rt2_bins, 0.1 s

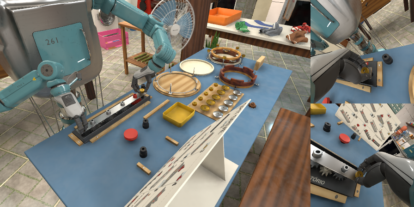R 341 -123 57, 0 1 -100, 98 -21 0, 16, tips 15 31 124, 25 61 125, 6 62 125. L 347 218 55, 1 -1 -100, 80 60 0, 16, tips 15 -31 124, 25 -63 125, 7 -62 125. Base. Camera 883 -347 560, -50 62 -60, 77 63 1

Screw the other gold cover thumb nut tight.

0 128 128 128 128 128 125 251 128 128 128 128 128 128 128 128 128 128 128 128 128 128 125 250 128 128 128 128 128 128 128 128 128 128 128 128
